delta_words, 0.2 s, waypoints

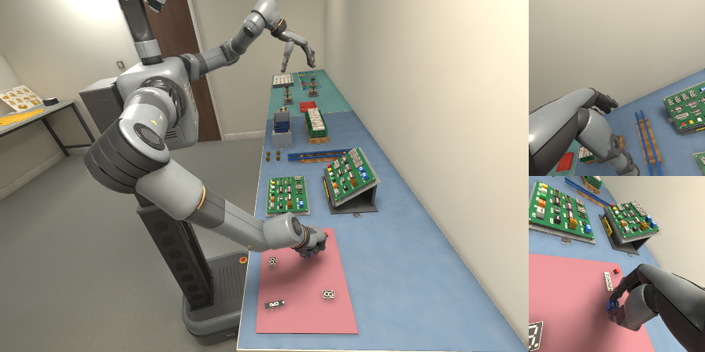R 58 611 472, 0 100 0, 73 0 68, 1, tips 15 34 123, 25 59 125, 6 44 70, -13 40 62. L 109 187 1020, 0 100 0, -98 0 -22, 96, tips 17 13 122, 29 -106 123, 6 -107 125, -18 -107 121. Base. Camera 1509, -7 56 83, 99 12 0

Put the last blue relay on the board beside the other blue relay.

R right 3 up 22 away 32 ccw 12 close 1t503511497i499489496m500500497r500500497 L right 1 away 1 tipaway 0 B500500500
